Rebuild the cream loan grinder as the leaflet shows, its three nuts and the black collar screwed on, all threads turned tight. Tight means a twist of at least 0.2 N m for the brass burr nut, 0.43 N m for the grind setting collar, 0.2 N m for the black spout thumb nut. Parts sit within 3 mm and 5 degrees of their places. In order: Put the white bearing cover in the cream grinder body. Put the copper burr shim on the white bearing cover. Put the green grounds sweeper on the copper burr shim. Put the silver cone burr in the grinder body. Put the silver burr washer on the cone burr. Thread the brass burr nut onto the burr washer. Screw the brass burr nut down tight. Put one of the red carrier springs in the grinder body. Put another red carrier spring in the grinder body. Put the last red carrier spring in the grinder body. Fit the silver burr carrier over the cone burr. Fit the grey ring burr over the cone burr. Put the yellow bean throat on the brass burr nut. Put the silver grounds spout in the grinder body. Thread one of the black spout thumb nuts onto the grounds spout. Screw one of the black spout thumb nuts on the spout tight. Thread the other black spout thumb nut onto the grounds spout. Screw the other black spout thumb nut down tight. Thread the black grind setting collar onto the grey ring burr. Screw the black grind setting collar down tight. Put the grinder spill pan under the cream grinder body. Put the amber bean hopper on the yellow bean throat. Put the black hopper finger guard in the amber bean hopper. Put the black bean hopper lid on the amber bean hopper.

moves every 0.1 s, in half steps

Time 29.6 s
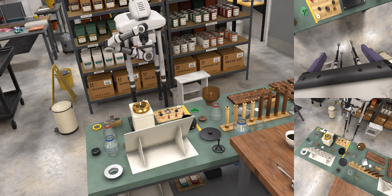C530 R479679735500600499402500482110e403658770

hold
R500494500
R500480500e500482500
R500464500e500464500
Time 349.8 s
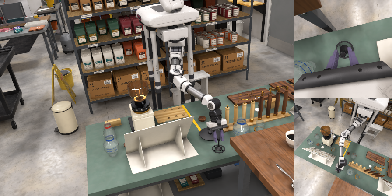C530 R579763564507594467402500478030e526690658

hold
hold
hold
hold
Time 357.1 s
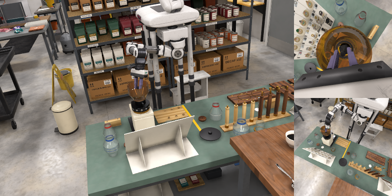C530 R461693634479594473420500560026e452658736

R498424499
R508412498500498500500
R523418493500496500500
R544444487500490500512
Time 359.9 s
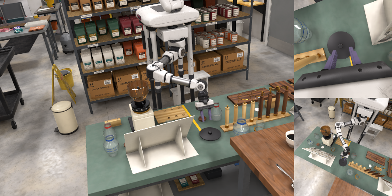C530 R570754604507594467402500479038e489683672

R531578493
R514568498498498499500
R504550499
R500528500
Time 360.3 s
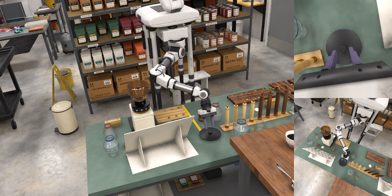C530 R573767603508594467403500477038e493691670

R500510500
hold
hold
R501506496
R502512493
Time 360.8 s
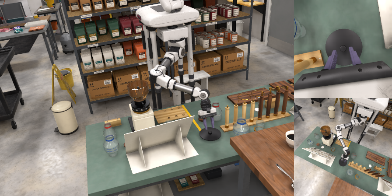C530 R573768603508594466403500477038e494692670

R503520491
R503526491
R502528493
R499526498
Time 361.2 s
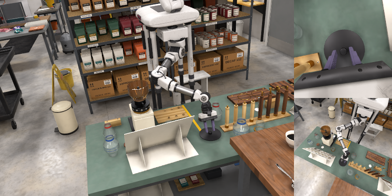C530 R574773601508594467403500477038e496694669

R500518500
R500512500
R500506500
R500504500
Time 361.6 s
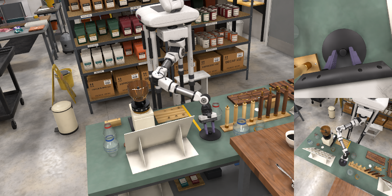C530 R574775601508594466403500477038e496696669

hold
R500500500500500500462
hold
hold
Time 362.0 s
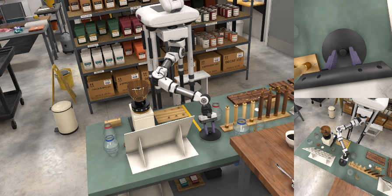C530 R574776601508594466403500477036e496696669

hold
hold
hold
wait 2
R500490500
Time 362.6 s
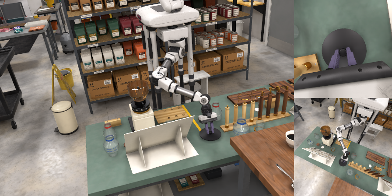C530 R574776601508594466403500477022e496696669

R498476501e496494501
R492452500e489480504
R486430502500502500500e482464503
R478410505500504500500e475452508
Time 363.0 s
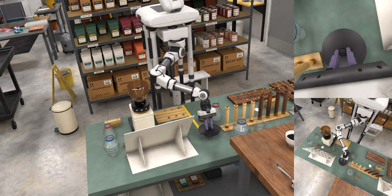C530 R572764602508594466402500478022e494691670

R473400508500506500500e472446511
R467396508500508500500e469444516
R465396509502508501500e470444518
R465394509502508501500
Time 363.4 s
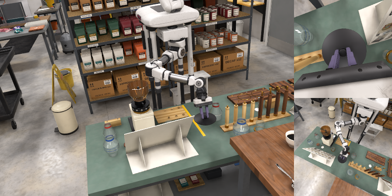C530 R565742604506594467401500484022e487680673

R463396509500508500500
R454402512500510500500
R440412516500514500500
R428422518500516500500
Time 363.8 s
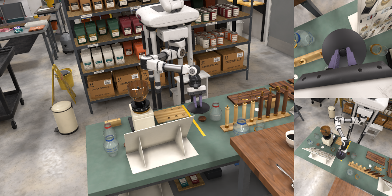C530 R554722607503594466400500492022e480668679

R419428521500518500500
R415432524500520500500e456470553
R413432524501520502500e458472555
R413432524501520502500
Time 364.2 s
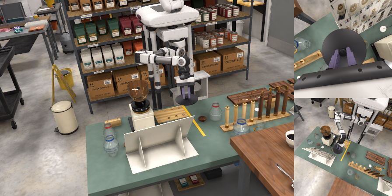C530 R536708612498594466400500506022e470662690

R413432524500520500500
R413432524502520499500
R411432525502520499500
R413432524500520500500
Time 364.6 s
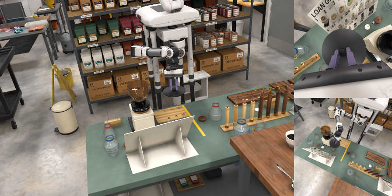C530 R518693618494594467402501521022e464655703

R413434524500520500500
R413436524501520502500
R411438525501520502500
R406448529500520500500
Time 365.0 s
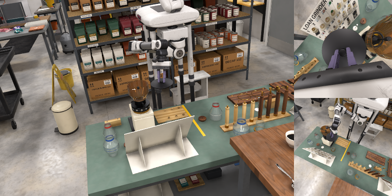C530 R499680623489594468406500534022e460650715

R401460530500522500500
R396474530500524500500
R396482530501524502500
R397490532501524502500
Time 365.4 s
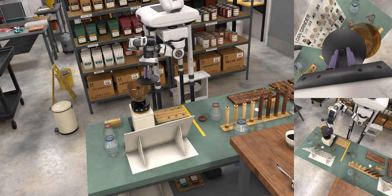C530 R478675629483594470413500550022e457648726

R401494530500522500500
R420506525500518500500
R445520517501512502500
R471524509501506502500
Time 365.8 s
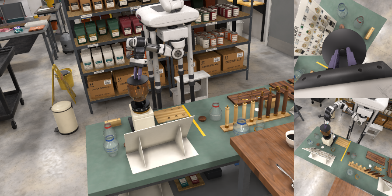C530 R462677634480594473420500559022e454650734

R490522503
hold
R502504499
R502500501
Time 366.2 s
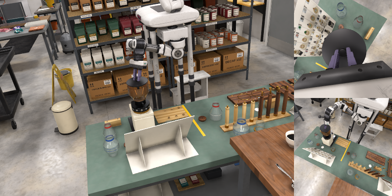C530 R462679634479594473420500560022e454651735

hold
R500500500
R500502500
R500506500
R500508500
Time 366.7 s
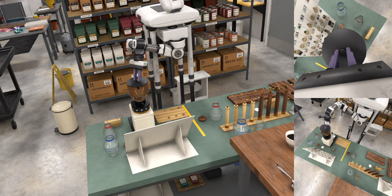C530 R462680634479594473420500560022e454652735

R502512499
R502514499
R501514502
R501512502
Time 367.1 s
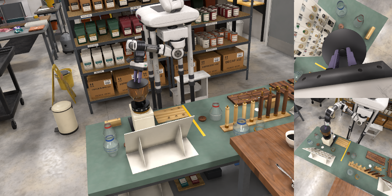C530 R462683634479594473420500560022e453653735

R500512500
R500510500
R500506500
hold
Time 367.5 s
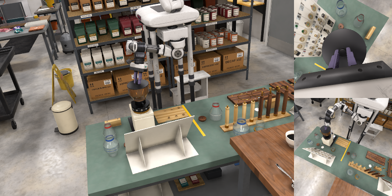C530 R462685634479594472420500560022e453654736

hold
R500502500500502500514
hold
hold
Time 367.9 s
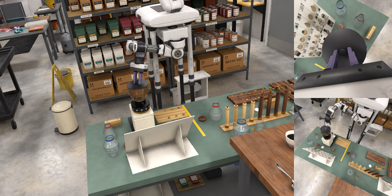C530 R462685634479594472420500560036e453654736

hold
hold
hold
R500494500
R500482500
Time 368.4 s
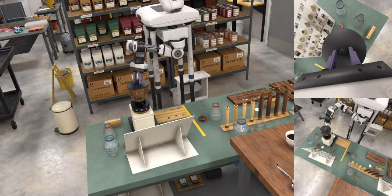C530 R462684634479594473420500560036e453654736

R502466501
R506450505
R516442518500500500524
R530448537
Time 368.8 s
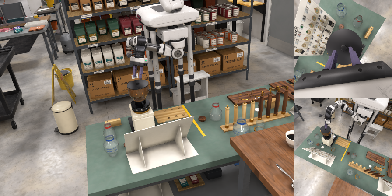C530 R465674637479594472420500560036e454649736

R543458552
R552468559
R549478556
R536488541
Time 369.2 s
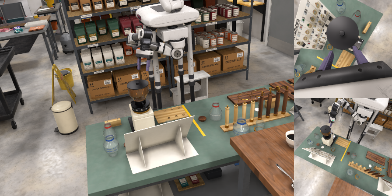C530 R474668649479594472420500560060e455645743

R520494523
R509498510
hold
R500500500
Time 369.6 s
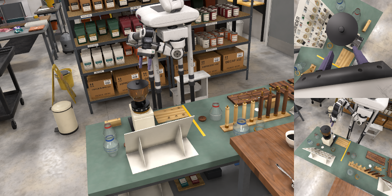C530 R476667651479594473420500560060e455645745

hold
hold
hold
hold
